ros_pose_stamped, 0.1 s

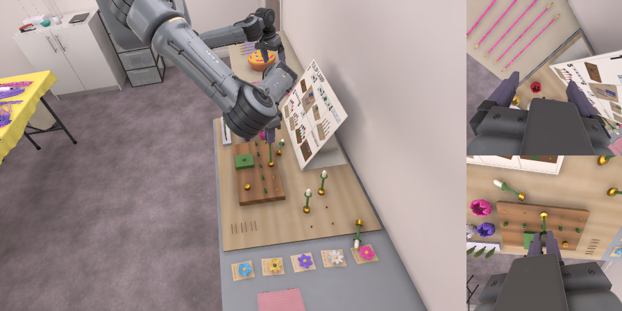R 320 -163 196, 0 0 -100, 28 -96 0, 13. L 423 281 262, 17 1 -99, 61 -78 10, 94. Base. Camera 214 -925 928, -4 69 -72, 99 -8 -13
right_pose: {position: {x: 0.3195, y: -0.1631, z: 0.1959}, orientation: {x: 0.990, y: 0.142, z: 0.000, w: 0.000}}
right_gripper: {position: 0.0126}
left_pose: {position: {x: 0.4232, y: 0.2805, z: 0.2625}, orientation: {x: 0.941, y: 0.329, z: 0.083, w: 0.023}}
left_gripper: {position: 0.0940}
base: {forward: 0.0000, left: 0.0000, turn_left: 0.000}

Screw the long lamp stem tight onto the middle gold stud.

right_pose: {position: {x: 0.3195, y: -0.1632, z: 0.1959}, orientation: {x: 0.991, y: 0.137, z: -0.001, w: 0.000}}
right_gripper: {position: 0.0266}
base: {forward: 0.0000, left: -0.0001, turn_left: 0.000}
